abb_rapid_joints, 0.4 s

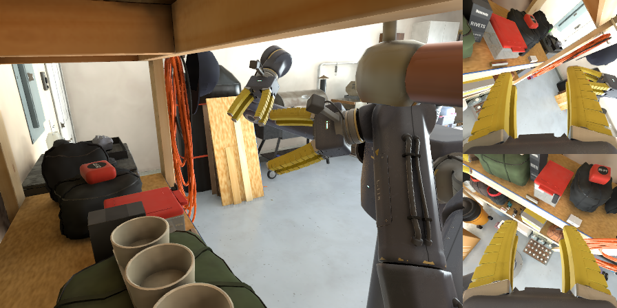R joints 103 41 -51 121 -124 110 6, 510 -115 277, 55 47 -69, 67 -75 2, 80. L joints 73 36 -17 137 -145 112 56, 502 144 272, 70 -64 -30, -20 -59 78, 92. Camera 681 708 436, -14 -94 -31, -99 16 -3
T_ROB_R: MoveAbsJ [102.7,40.8,-51.3,121.2,-124.2,110.4,6.2], vmax, fine, tool0;
T_ROB_R: g_MoveTo 79.6;
T_ROB_L: MoveAbsJ [72.5,36.1,-16.7,137.0,-144.9,112.1,56.1], vmax, fine, tool0;
T_ROB_L: g_MoveTo 92.4;

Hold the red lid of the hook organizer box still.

T_ROB_R: MoveAbsJ [100.5,38.5,-55.7,118.5,-130.5,108.2,8.5], vmax, fine, tool0;
T_ROB_R: g_MoveTo 79.1;
T_ROB_L: MoveAbsJ [76.5,36.1,-30.2,137.1,-158.8,114.6,75.6], vmax, fine, tool0;
T_ROB_L: g_MoveTo 92.1;
